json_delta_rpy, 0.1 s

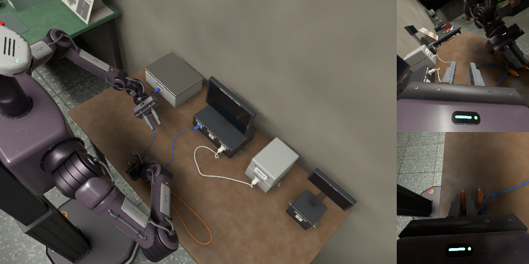R 297 -65 816, -4 70 -71, 100 5 0, 10. L 467 -34 939, -20 -96 -18, -82 27 -51, 30. Base. Camera 37 -641 2069, 41 34 -85, 73 -68 8

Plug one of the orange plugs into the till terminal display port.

{"right": {"position": {"x": 0.9, "y": -0.3, "z": 7.4}, "grip": 0.00}}
